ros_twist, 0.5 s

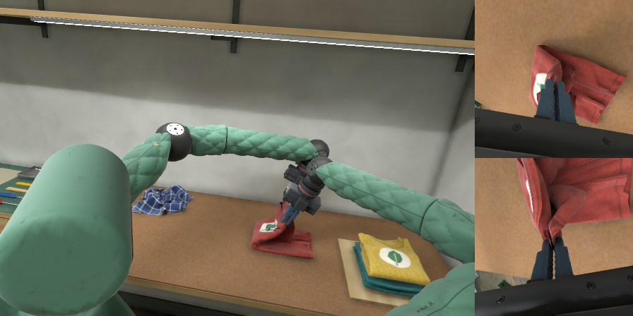R 784 -49 139, -7 39 -92, 33 -86 -39, 5. L 918 5 140, -22 32 -92, 30 -87 -38, 4. Base. Camera -99 -339 680, 82 46 -35, 51 -86 7

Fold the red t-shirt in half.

right_twist: {linear: {x: 0.027, y: -0.076, z: -0.075}, angular: {x: 0.11, y: 0.05, z: 0.00}}
right_gripper: {position: 0.003}
left_twist: {linear: {x: 0.027, y: -0.073, z: -0.074}, angular: {x: 0.11, y: 0.05, z: -0.01}}
left_gripper: {position: 0.002}
cmd_vel: {linear: {x: 0.000, y: 0.000}, angular: {z: 0.000}}
